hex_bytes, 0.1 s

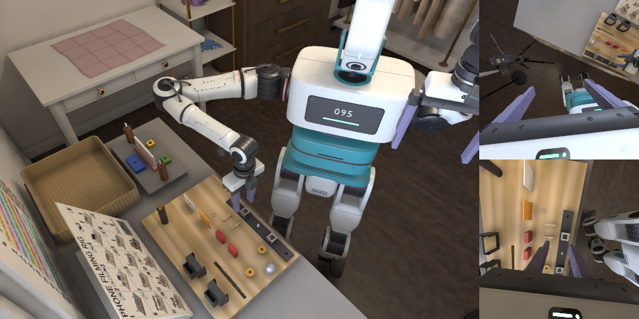R 4 925 634, -1 100 0, 76 0 65, 49. L 398 516 490, 0 100 0, -95 0 32, 128. Base. Camera 1052, -1 75 67, 100 1 0

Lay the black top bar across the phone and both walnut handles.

7248408588008008009D8800800800800800800000800800800
